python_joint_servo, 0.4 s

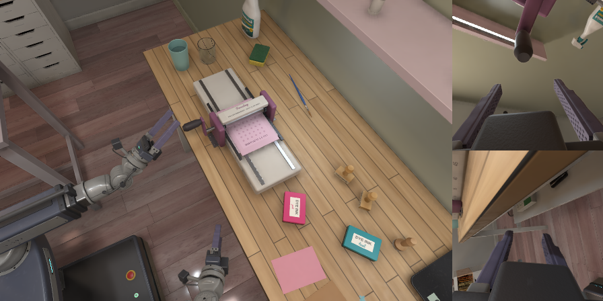R joints 7 45 77 54 -71 9, 667 -64 844, 41 72 -56, -22 -52 -83, 44. L joints 3 5 9 -151 -28 2, 671 256 1075, 87 27 41, -3 86 -51, 80. Torso joints 488. Camera 639 -226 1730, 18 43 -89, 91 -42 -2
right.servo_j([0.125, 0.045, 0.077, 0.937, -1.244, 0.158])
right.gripper.move(0.044)
left.servo_j([0.052, 0.005, 0.009, -2.636, -0.489, 0.028])
left.gripper.move(0.080)
torso.move(0.488)

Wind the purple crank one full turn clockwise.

left.servo_j([0.051, 0.002, 0.006, -2.629, -0.555, 0.027])
